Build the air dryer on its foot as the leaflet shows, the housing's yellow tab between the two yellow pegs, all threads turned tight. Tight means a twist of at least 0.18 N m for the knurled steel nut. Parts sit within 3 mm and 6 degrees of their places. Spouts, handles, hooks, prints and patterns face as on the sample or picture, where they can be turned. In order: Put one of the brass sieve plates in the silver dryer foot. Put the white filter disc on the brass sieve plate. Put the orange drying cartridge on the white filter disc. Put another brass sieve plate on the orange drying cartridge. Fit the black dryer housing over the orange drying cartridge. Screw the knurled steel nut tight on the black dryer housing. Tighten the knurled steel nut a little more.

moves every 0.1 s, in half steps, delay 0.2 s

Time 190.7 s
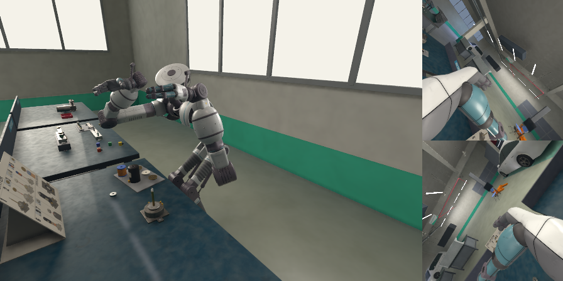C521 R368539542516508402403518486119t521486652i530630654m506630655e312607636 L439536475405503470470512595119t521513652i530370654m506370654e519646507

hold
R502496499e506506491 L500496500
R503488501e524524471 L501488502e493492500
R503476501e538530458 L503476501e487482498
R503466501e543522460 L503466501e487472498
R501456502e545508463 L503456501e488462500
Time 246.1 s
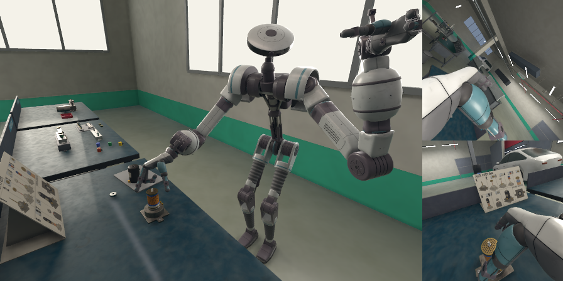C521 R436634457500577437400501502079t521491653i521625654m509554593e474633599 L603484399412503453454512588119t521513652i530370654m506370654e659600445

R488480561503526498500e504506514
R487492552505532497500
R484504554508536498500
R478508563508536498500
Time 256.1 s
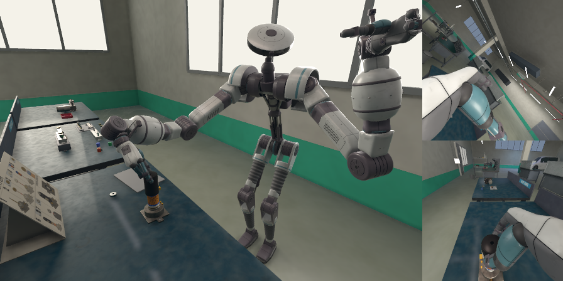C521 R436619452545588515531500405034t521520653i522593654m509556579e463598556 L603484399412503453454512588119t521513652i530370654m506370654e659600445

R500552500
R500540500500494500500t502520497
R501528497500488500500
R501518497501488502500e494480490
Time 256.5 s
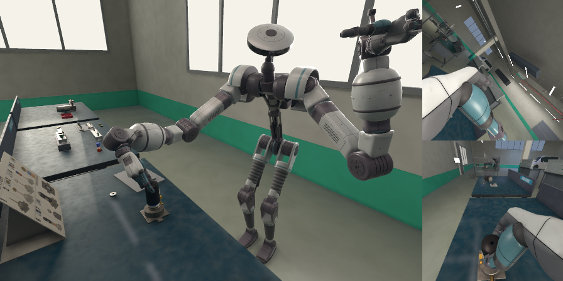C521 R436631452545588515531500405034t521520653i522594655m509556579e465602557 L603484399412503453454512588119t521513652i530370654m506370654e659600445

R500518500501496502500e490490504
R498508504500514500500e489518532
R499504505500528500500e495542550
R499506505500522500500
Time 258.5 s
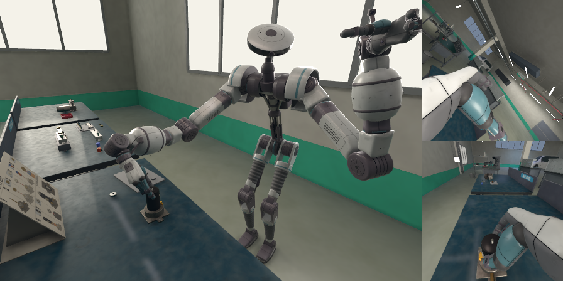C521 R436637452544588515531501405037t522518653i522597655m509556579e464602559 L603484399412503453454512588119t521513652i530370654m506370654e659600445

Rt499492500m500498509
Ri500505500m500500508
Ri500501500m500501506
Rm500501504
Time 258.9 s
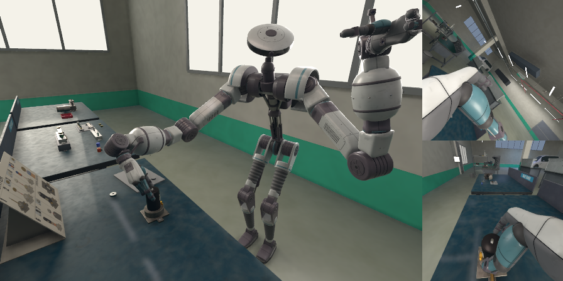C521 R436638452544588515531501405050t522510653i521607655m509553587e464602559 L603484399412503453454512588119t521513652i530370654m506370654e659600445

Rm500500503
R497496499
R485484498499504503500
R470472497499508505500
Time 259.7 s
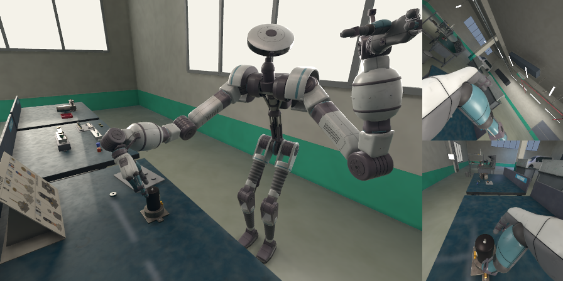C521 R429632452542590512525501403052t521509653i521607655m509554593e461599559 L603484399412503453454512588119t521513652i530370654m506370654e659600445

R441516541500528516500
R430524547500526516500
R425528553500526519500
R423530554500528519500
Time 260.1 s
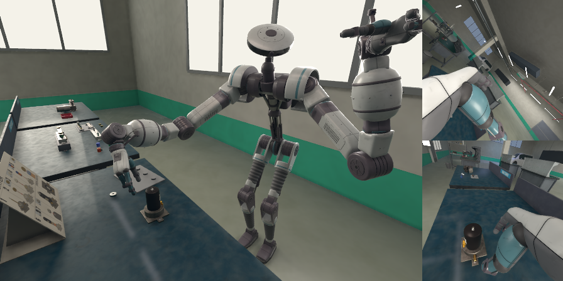C521 R415634460534594505507503400052t521509653i521607655m509554593e458603569 L603484399412503454454512588119t521513652i530370654m506370654e659600445

R423530554502528518500
R425528553502528518500
R427526549500528519500
R430528547500528519500
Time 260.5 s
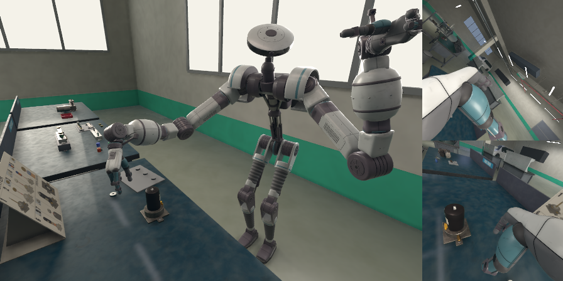C521 R398640471521598500486503401052t521509653i521607655m509554593e455607582 L603484399412503454454512588119t521513652i530370654m506370654e659600445

R435524542500524516500
R438524540504522514500
R436520537504520514500
R438520536503520512500
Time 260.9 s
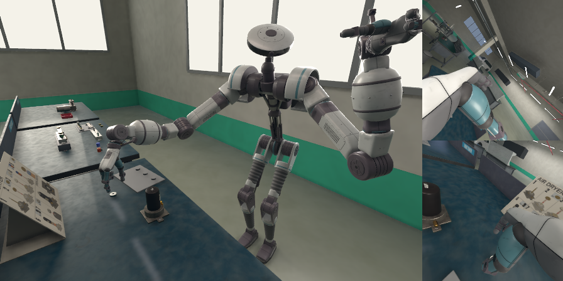C521 R383645481509600497467501406052t521509653i521607655m509554593e455610592 L603484400412503453454512588119t521513652i530370654m506370654e659600445

R448516530504516510500
R463512520504512507500
R482506509503506505500
hold
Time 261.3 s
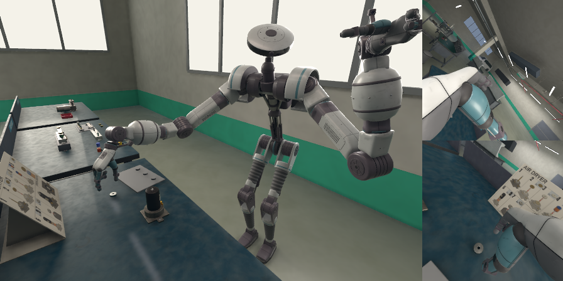C521 R370649488502600499454500411052t521509653i521607655m509554593e453610596 L603484399412503453454512588119t521513652i530370654m506370654e659600445

hold
hold
R523528491t500502500i500499500
R542554484t500505500i500495500
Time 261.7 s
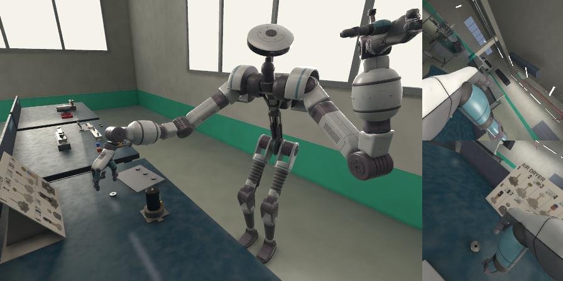C521 R369650488500600500453500412052t521509653i521607655m509554593e453610596 L603484399412503453454512588119t521513652i530370654m506370654e659600445

R542564484499500498500t500509500i500492500
R522548489t500511500i500490500
R510534496t500511500i500489500
R502520499t500510500i501489500
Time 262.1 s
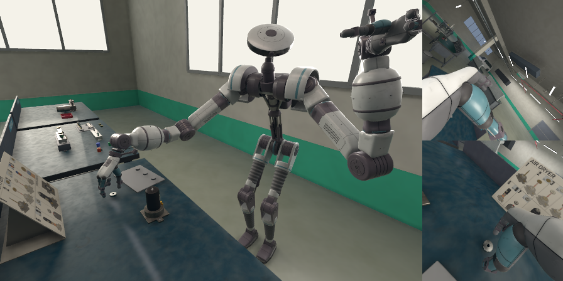C521 R375660486501600500453500412043t521514653i521601655m509554593e457615596 L603484399412503453454512588119t521513652i530370654m506370654e659600445

R500508500t500509500i501489500
R501506502500500500500t500509500i502487500
Rt500509500i502487500
Rt500510500i502487500
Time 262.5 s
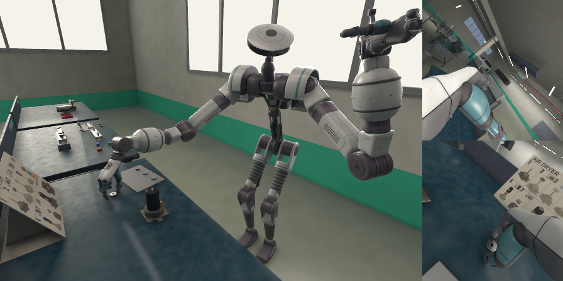C521 R376662485500600499453499412026t521526653i522591655m509554593e458616596 L603484399412503453454512588119t521513652i530370654m506370654e659600445

Rt500510500i501493500
Rt500499500i500496499
R501504502t501502499i501493498m500500499
R504486500502494499500t501505498i501488497m500500496
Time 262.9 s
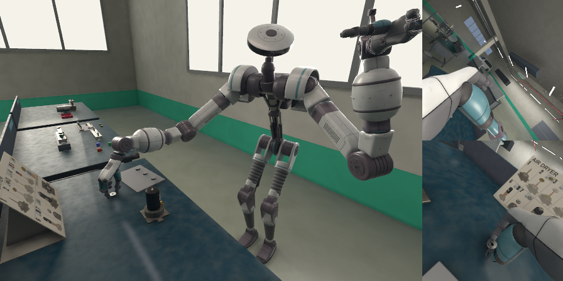C521 R376662485500600498453499412014t521535654i523583656m509554593e458616596 L603484399412503453454512588119t521513652i530370654m506370654e659600445

R507462496502488499500t502511497i502487497
R516442488500486500500t501511497i501490497m500500496
R528444481500484500500t501513497i501489497m500500496
R535456476502476499500m500500496
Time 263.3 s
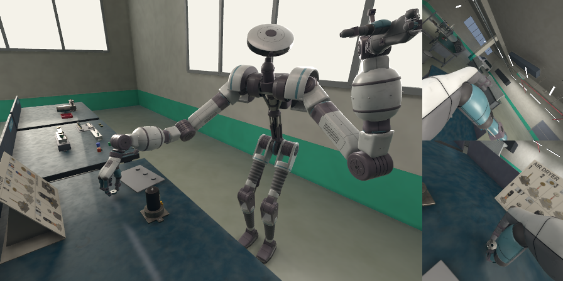C521 R377657485500600499458499409014t521533653i523580655m509554589e457615596 L602484399412503453454512588119t521513652i530370654m506370654e659600445

R539464472502468499500t502512498m500500496
R551466464499464498500
R563462457499462498500t502511498m500500496e493482476
R570456453500462500500
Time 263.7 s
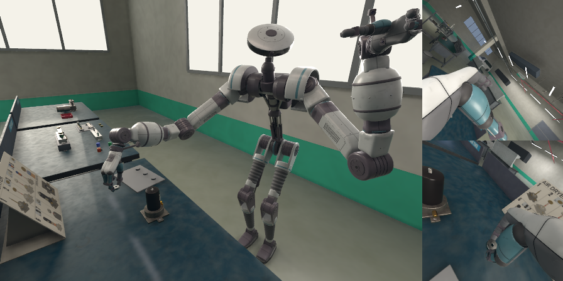C521 R385648479500600500476500403014t521533653i523580655m509554585e456612594 L603484399412503453454512588119t521513652i530370654m506370654e659600445

R573456451502462499500m500500496
R574458448501462497500
R572458449499462498500m500501498
R572458449499462498500
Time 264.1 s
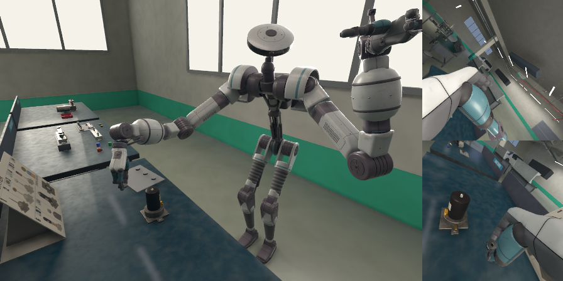C521 R400639469500600500504500400014t521533653i523580655m509554580e455609588 L603484400412503453454512588119t521513652i530370654m506370654e659600445

R570460453502462499500
R561464458502462499500
R554472465501464497500
R556476468499470498500
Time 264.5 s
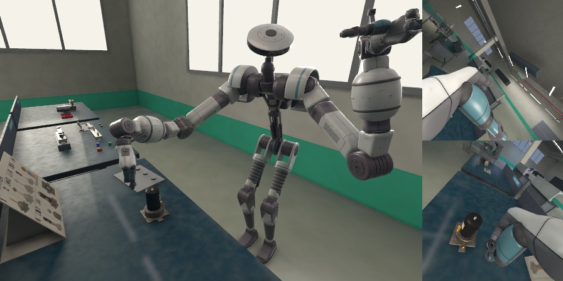C521 R415631459499600500532500405014t521533653i523580655m509555579e455605578 L603484399412503453454512588119t521513652i530370654m506370654e659600445

R560478472500480500500
R556488480500484500500
R544494487500484500500
R525498494
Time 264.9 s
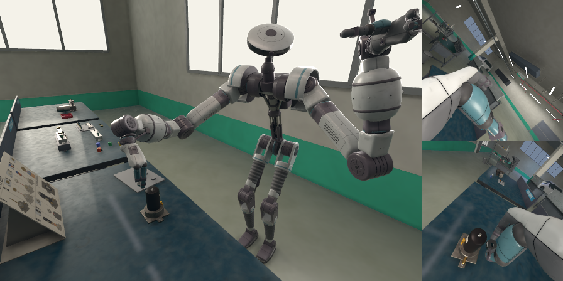C521 R428626452499600500550500413014t521533653i523580655m509555579e457602570 L603484399412503453454512588119t521513652i530370654m506370654e659600445

R509500499501498497500
R498502501501500497500
R498500501
R503498501
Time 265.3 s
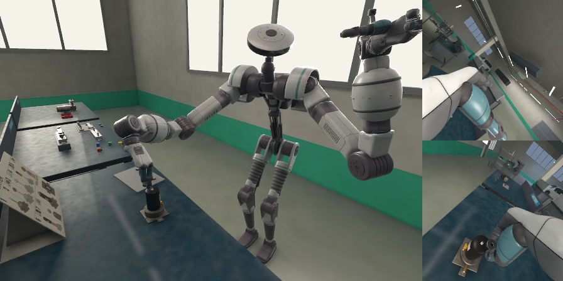C521 R432625451500600500555500416014t521533653i523580655m509555579e458602568 L603484399412503453454512588119t521513652i530370654m506370654e659600445

R514500503
R524504504502500499500
R525508503
R518510503
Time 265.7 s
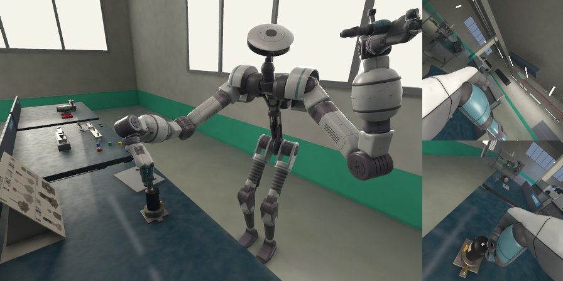C521 R434626452500600500555500417014t521533653i523580655m509555579e458603568 L603484399412503453454512588119t521513652i530370654m506370654e659600445

R508512502
R503510501
R500510500t502512497m500501499
R500512500
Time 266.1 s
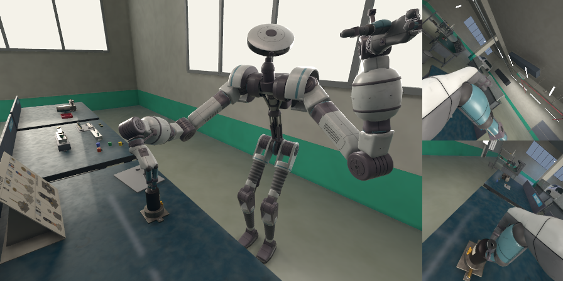C521 R437628452501600501555500417014t521533653i523580655m509555579e459605570 L603484399412503453454512588119t521513652i530370654m506370654e659600445

hold
hold
hold
hold
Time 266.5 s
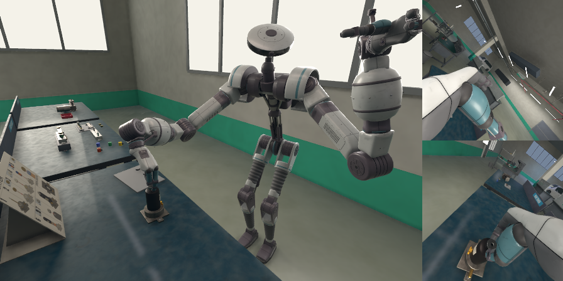C521 R437630452501600501555500417014t521534653i523580655m509556578e460606570 L603484399412503453454512588119t521513652i530370654m506370654e659600445

R500502500500542500500e515534524
R498502501501584502500
R498500501499600503500e528562546
R498500501499600503500
R498500501499602503500
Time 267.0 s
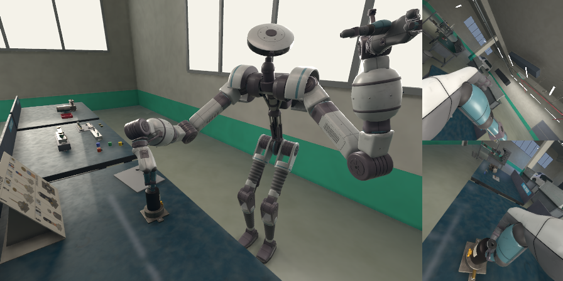C521 R437630452501600501528501404014t522534653i523580655m509556578e462612574 L603484399412503454454512588119t521513652i530370654m506370654e659600445

R498500501499606503500
R499500503499608503500
R499500503502610503500
R501500502502588503500
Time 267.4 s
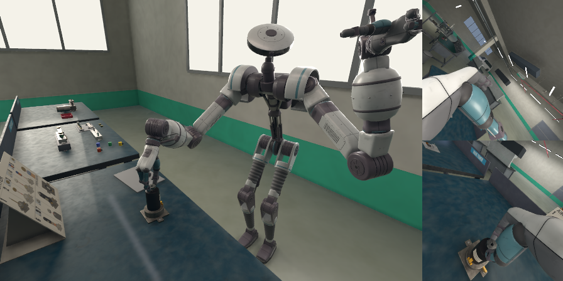C521 R437630452502600500454501411014t522534653i523580655m509556578e470622577 L603484399412503453454512588119t521513652i530370654m506370654e659600445

R500498500502544503500
hold
hold
R498500501501500502500
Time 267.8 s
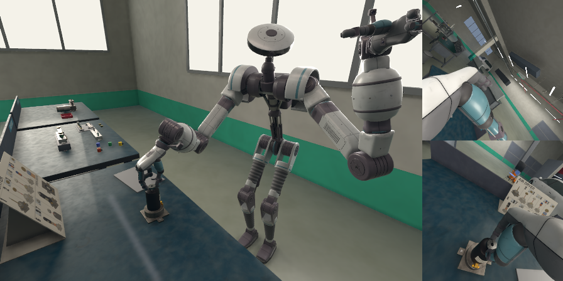C521 R437630453502600499412501452014t521534653i523580655m509556578e479625568 L603485399412503453454512588119t521513652i530370654m506370654e659600445

hold
hold
R501500502t501506499i501495499
R503500501t501500500i500499500e490494504
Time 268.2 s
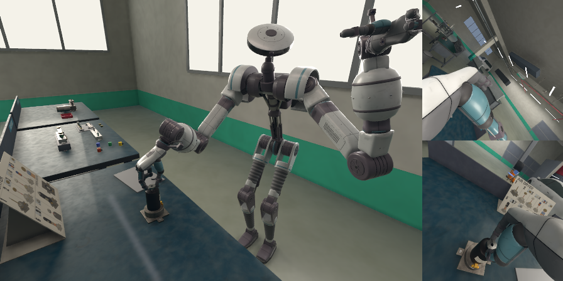C521 R437630453501600499412500452014t522533653i523580655m509556578e479625568 L603484399412503453454512588119t521513652i530370654m506370654e659600445

Rt500499500i500501500e489494505
R506502499t500499500
R524502490500494500500t500499500i500501500
R536502490500490500500t500498500
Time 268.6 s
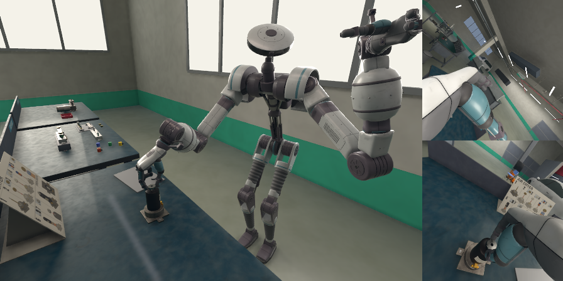C521 R437629453500600500412500452016t522532653i523581655m509556578e478624569 L603484399412503453454512588119t521513652i530370654m506370654e659600445

R514502527500488500500t500495500i500502499m500500501
R476502564502488499500t499494500i499504499m500499506
R450504540501488497500t499496500i498499498m500499507
R452502483499488498500i499495498m500500507
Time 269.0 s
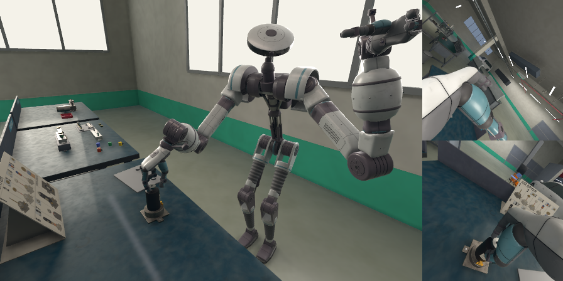C521 R441630453500600499415499447023t522530653i523592656m509556578e478626570 L603485399412503453454512588119t521513652i530370654m506370654e659600445

R487498433500488500500i500498500m499500507
R532500417500488500500i500499500m499500507e508476444
R555500464500488500500m500499506e511500484
R547500527498490501500t503508499m500500502e504522533
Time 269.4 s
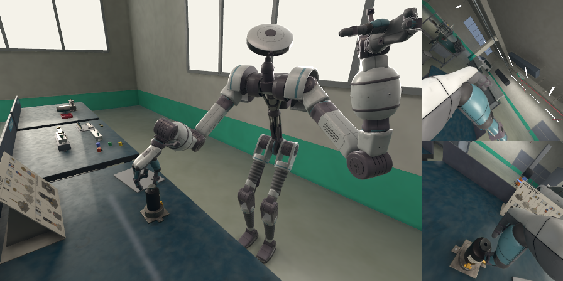C521 R433630453501600500420500440028t519524653i522590654m509555587e475623571 L602484400412503453454512588119t521514652i530370654m506370654e659600445

R504500575498488501500t501503500m500500502
R460498581499488498500t500501500m500500501
R441500529501488497500
R457502468502488499500i500493500
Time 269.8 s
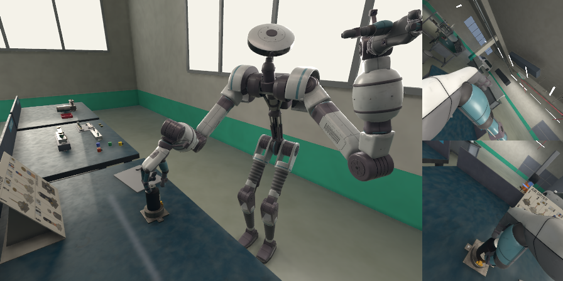C521 R441630453500600499426500433026t521527653i522593655m508555592e475626575 L603485399411503454454512588119t521514652i530370654m506370654e659600445

R505500427500488500500i500498500
R548500426500488500500
R559498478498490501500t503503500
R539500537498490501500t504507499i500501500
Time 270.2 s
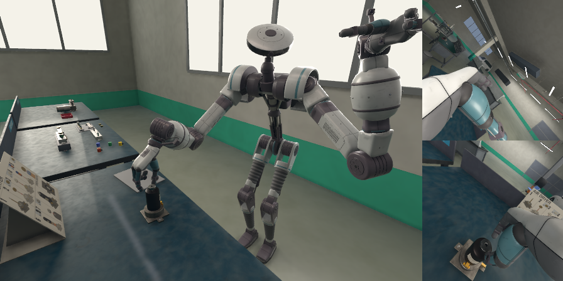C521 R433630451501600500433501426027t519524653i522589655m509554593e472622574 L602484400412503453454512588119t521514652i530370654m506370654e659600445

R489502575500488500500t501502500
R447500570500488500500
R439500519502488499500e469480522
R463502462501488497500i500493499e482470474
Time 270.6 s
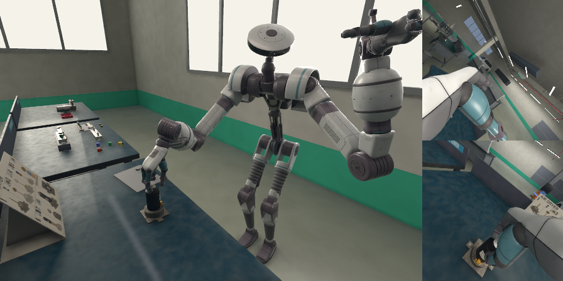C521 R441630454500600500439500421027t522527653i522594655m509554593e473625578 L603484399412503453454512588119t521514652i530370654m506370654e659600445

R516498430500488500500i500498500
R559500436500488500500
R564500489498488501500
R534500545498490501500t504508499
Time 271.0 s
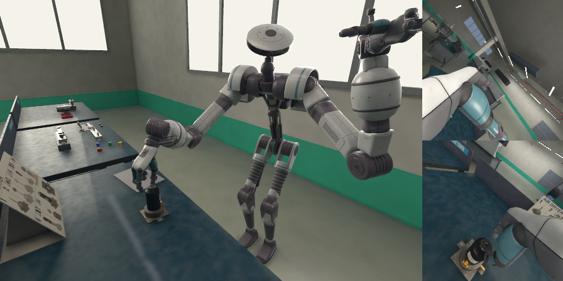C521 R434630451501600500447501415027t519524654i522589654m509554593e469620576 L602484400412503453454512588119t521514652i530370654m506370654e659600445

R477502573500490500500t501502500
R434500561499488498500
R437502508502488499500
R470502455502488499500i500493499
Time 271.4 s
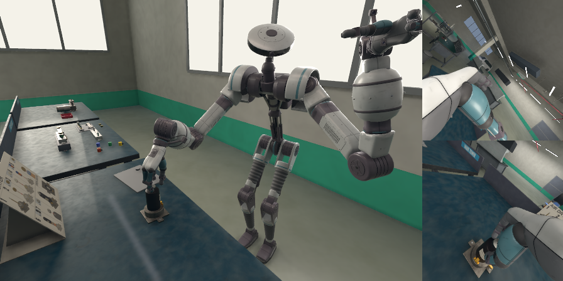C521 R441630455500600500454500411026t522527653i522593655m509554593e470623581 L603484399412503454454512588119t521514652i530370654m506370654e659600445

R528498431500488500500i500498500
R569500448500490500500
R564498501498490501500i500501500
R526500550498488501500t503507499
